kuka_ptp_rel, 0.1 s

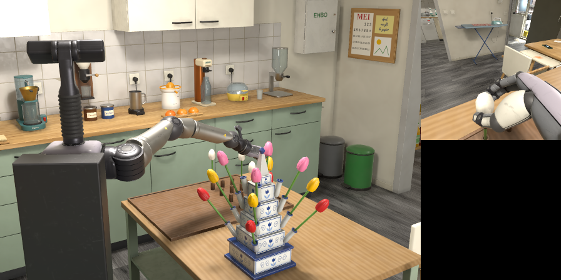R joints 103 21 -54 52 31 -13 85, 571 -650 171, 68 -25 -69, -35 -94 -1, 24, tips 13 17 104, 20 54 105, 5 55 106, -8 34 54. Torso joints 823. Base. Camera -1372 -389 833, 96 -2 -28, -2 -100 -1

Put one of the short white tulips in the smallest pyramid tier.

PTP_REL {A1 0.41, A2 -0.02, A3 -0.13, A4 0.02, A5 -0.10, A6 -0.28, A7 -0.15}
GRIP(9.9)
SET_ring({ring_x 0.0, ring_y 0.0, ring_z -1.3})
